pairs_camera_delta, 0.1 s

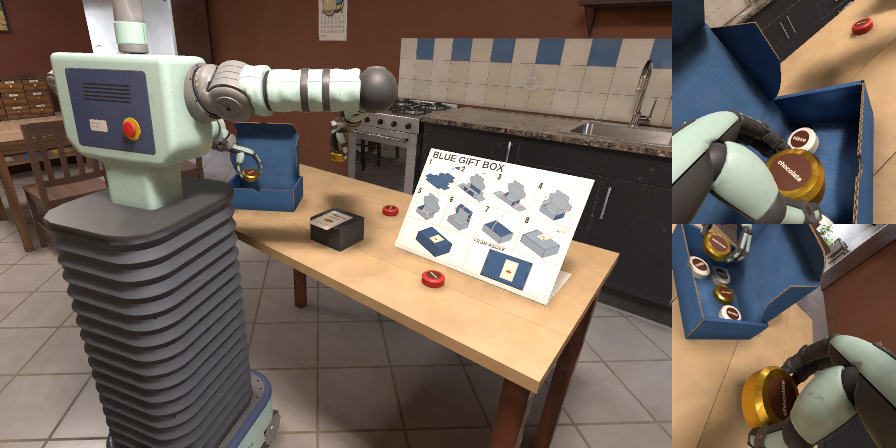R 12 -218 1292, 5 88 47, -46 -40 80, 49, tips 12 8 104, 17 70 105, 3 69 105. L -298 -176 1432, 16 96 24, -79 27 -54, 50, tips 13 -8 104, 17 -70 105, 3 -70 105. Base. Camera 545, 1 -91 -41

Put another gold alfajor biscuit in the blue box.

R: position x=-22 y=+21 z=+39 rotation rx=+0.0 ry=-7.8 rz=-3.4 grip=-15 thumb thumb_x=+2 thumb_y=+17 thumb_z=-2 index index_x=-1 index_y=-12 index_z=-1 middle middle_x=+1 middle_y=-7 middle_z=-2 | L: position x=+50 y=+5 z=+2 rotation rx=-3.8 ry=+0.6 rz=-3.9 grip=-15 thumb thumb_x=+1 thumb_y=-17 thumb_z=-2 index index_x=+0 index_y=+11 index_z=-1 middle middle_x=+1 middle_y=+7 middle_z=-1 | base forward=+0 left=+0 turn_left=+0.0
